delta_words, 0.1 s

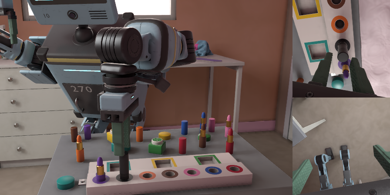R -463 44 904, 0 100 0, -98 0 22, 110. L -53 247 560, 0 100 0, -22 0 -98, 32. Base. Camera 346, 0 25 97, 100 1 0

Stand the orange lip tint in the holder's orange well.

R right 0 L left 26 up 17 away 27 tipaway 0 B500500500
